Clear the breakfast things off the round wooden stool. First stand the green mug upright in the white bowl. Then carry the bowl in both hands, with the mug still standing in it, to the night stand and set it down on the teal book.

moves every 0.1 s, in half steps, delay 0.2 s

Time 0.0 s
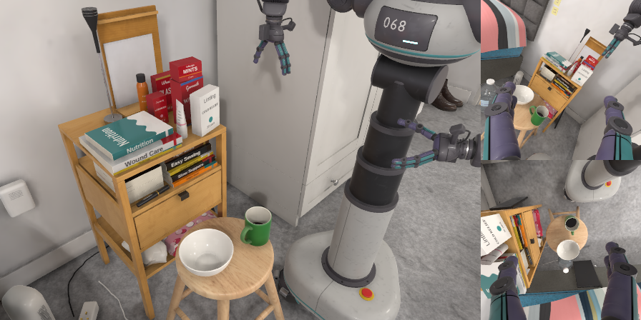C535 R519572457500600500571500429083t500450596i508549597m492549597e531483486 L577584390409514539531458586083t500550596i508451597m492451597e645536353

hold
R500500500500502500500
R496500494498506500500
R489500483492516498500
R483502473486528495500e490506493
R474502465482540495500e487506485
R464500454478550495500e483510485
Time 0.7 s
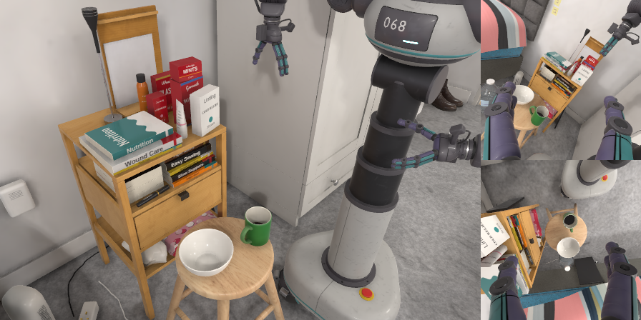C535 R518573454501600496564496423083t500450596i508549597m492549597e530484486 L577585390409514539531458586083t500550596i508451597m492451597e645536353

R453500445474560493500e479514485
R437498439468570492500e477518483
R421494434464580494500e475522483
R407492435460588494500e473524481
R393488440456594494500e471528480
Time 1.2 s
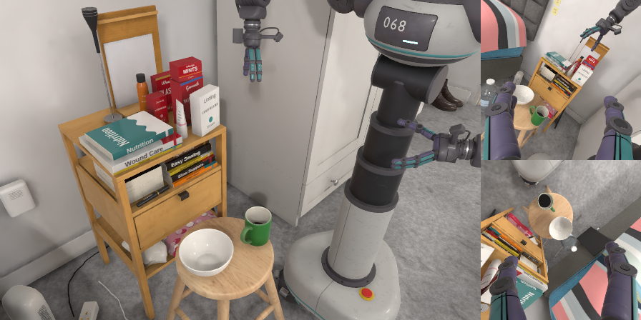C535 R504573440498596471513472405083t500450596i508549597m492549597e525487482 L577585390409514539531458586083t500550596i508451597m492451597e645536353

R378486451454600494500e471532480
R368484467450604495500e471534480
R361482485448608497500
R359482506448610497500
R366484527448610497500
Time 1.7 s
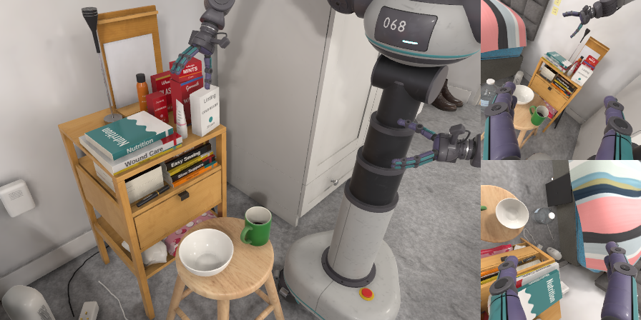C535 R472569426463578450437440452083t500450596i508549597m492549597e517495476 L577584390409514539531458586083t500550596i508451597m492451597e645536353

R379488546448608497500e477542487
R395492560448604497500e478542491
R410500573450600497500e480542493
R430504576452594497500e480542491
R448508575454588498500e486538495
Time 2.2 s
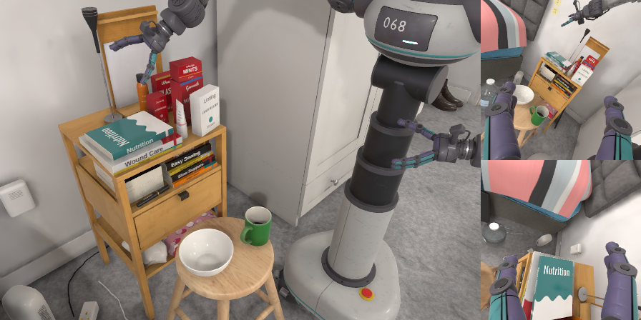C535 R438566438424561476438444555083t500450596i508549597m492549597e510506472 L577585390409514539531458586083t500550596i508451597m492451597e645536353

R464512570458580498500e488536497
R477514563462570498500e490532497
R485516553468560498500e494528496
R492514544472550499500e494524498
R496512534478538499500e496518500
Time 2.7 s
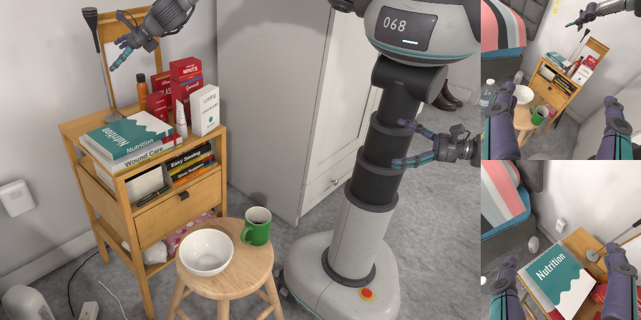C535 R427569457421560512498477597083t500450596i508549597m492549597e506516471 L577585390409514539531458586083t500550596i508451597m492451597e645536353

R499510524484528497500e500514500
R499506514490518497500e498512498
R500502506494508500500
hold
hold
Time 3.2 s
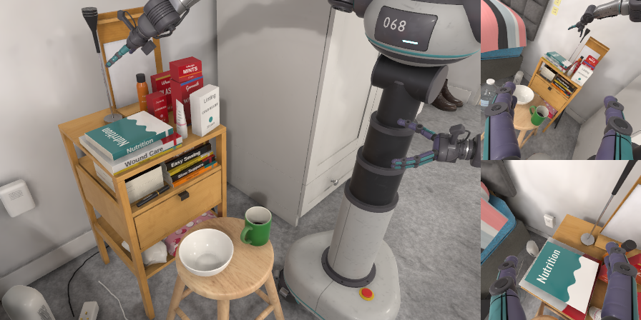C535 R426572465428565524526493596083t500450596i508549597m492549597e505522470 L577585390409514539531458586083t500550596i508451597m492451597e645536353

R502500500
R502506500e500506498 L500506500e500506500
R500516500e500518498 L500516500e500516502
R500528500e500530500 L500528500e502530500
R500538500e500540500 L500538500e502540500
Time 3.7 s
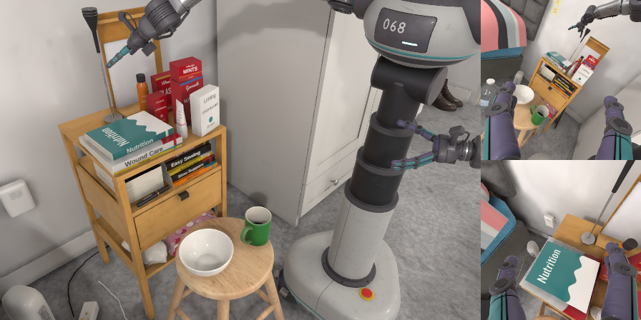C535 R426573465427564524526494596083t500450596i508549597m492549597e505522470 L577586390409514539531458586083t500550596i508451597m492451597e645536353

R500546500e500548500 L500548502e500548500
R500554500e498552498 L500554500e494552500
R500552500e498550498 L502552500e494548500
R500544500e500544500 L500544500e498544500
R502544500e500544500 L500544500e498544500
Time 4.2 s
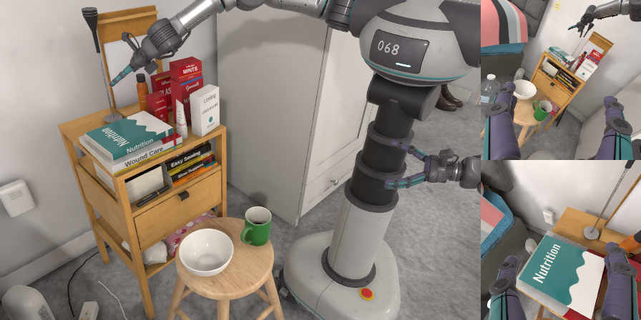C535 R426585465427565524526494596083t500450596i508549597m492549597e505533470 L577598390409514539531458586083t500550596i508451597m492451597e644547353

R500544500e500544500 L500544500e500544500
R500540500e500540500 L500540500e500540500
R500540502e500540500 L500538500e500538500
R500536500e500538500 L500536500e502538500
R500536500e500538500 L500538500e500538500
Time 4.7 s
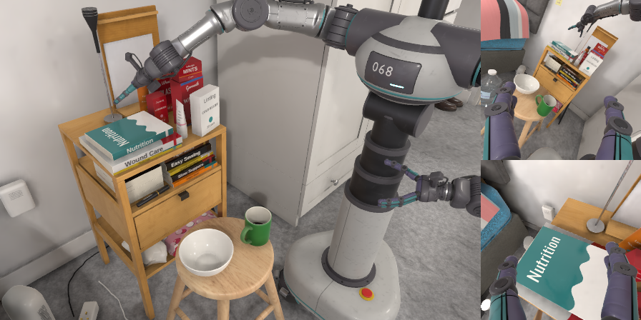C535 R426597465427564524526494596083t500450596i508549597m492549597e505545470 L577610390409514539531458586083t500550596i508451597m492451597e644559353

R502538500e500538500 L502538500e500540500
R502540500e500542500 L502540500e502542500
R500542500e500544500 L500542502e502544500
R500544500e500544500 L500544502e500544500
R500540500e500540500 L500540500e500540500
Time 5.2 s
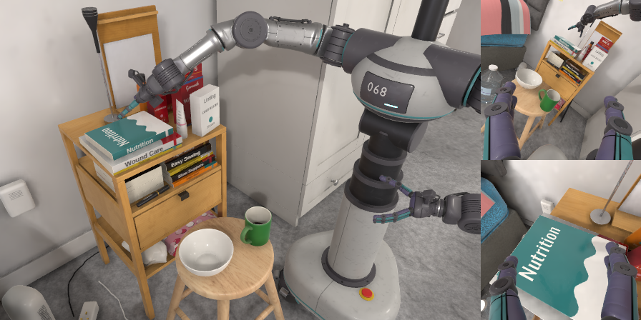C535 R426608465427565524526494596083t500450596i508549597m492549597e505556470 L577621390409514539531459586083t500550596i508451597m492451597e644570353

R500534502e500536500 L500534500e502536500
R500526500e502532502 L500526500e508530502
R500514500e502520502 L500514500e508516504
hold
hold
